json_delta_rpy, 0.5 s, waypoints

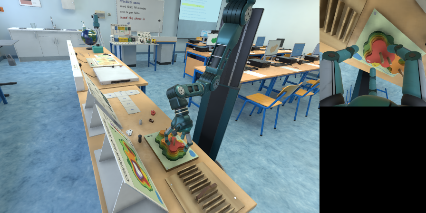R 470 -45 898, -1 0 -100, -44 -90 1, 79, tips 0 -47 153, 42 24 153, -42 24 153. Base. Camera 1022 148 1407, -76 -43 -49, -53 85 7

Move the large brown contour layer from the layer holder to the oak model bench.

{"arm": {"position": {"x": 35.6, "y": 71.7, "z": 15.6}, "rotation": {"roll": 0.6, "pitch": 1.3, "yaw": -0.4}, "grip": 0.26, "thumb": {"thumb_x": 0.0, "thumb_y": 19.7, "thumb_z": 0.1}, "index": {"index_x": -17.1, "index_y": -9.5, "index_z": 0.1}, "middle": {"middle_x": 17.1, "middle_y": -10.1, "middle_z": 0.1}}}
